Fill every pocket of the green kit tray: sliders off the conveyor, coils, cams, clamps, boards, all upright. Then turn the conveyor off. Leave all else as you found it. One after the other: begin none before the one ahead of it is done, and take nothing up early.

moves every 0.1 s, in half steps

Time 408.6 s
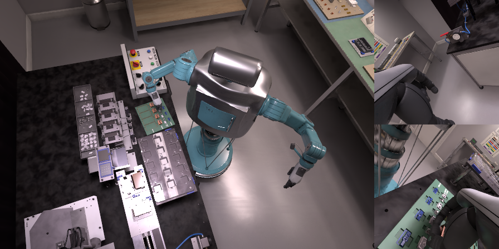C563 R472856465500600499543499410000t518539606i519552607m507544567e520792515 L644799331500600500544500590039t515490624i515416625m506456574e676793406

Rt500496501i499506500m499500502
Rt500493501i499510501
Rt500492502i499510501m500500502
Rt500495500m500500502
Rm500500502
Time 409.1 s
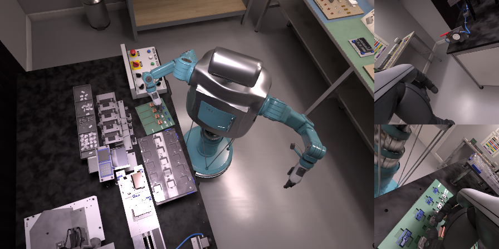C563 R472856465500600499543499410007t518531607i518563608m506544571e520792515 L644799331500600500544500590039t515490624i515416625m506456574e676793406

Rm500499504
hold
R500496500m500500502
R500492500t500501500i500498500
R500482500t500502499i500497499
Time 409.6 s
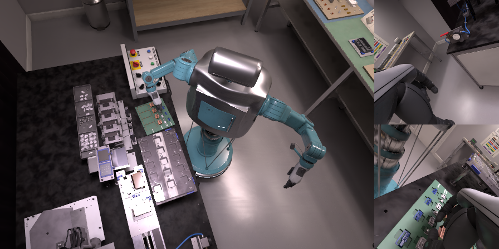C563 R472855465500600499543499410007t518531607i518562608m506544574e520791515 L644799331500600500544500590039t515490624i515416625m506456574e676793406

R500472500t500501500i500499500
R499468499
R496472498
R483476491
R467480485
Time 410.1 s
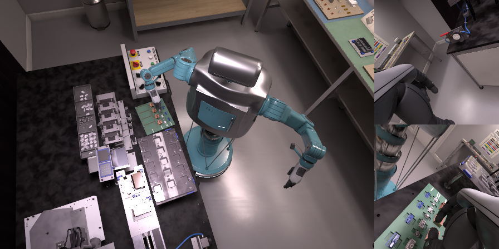C563 R470847463500600499543499409006t518532606i518562608m506544574e518789517 L644799331500600500544500590039t515490624i515416625m506456574e676793406

R462484483501498501500
R469488485
R483492491
hold
hold
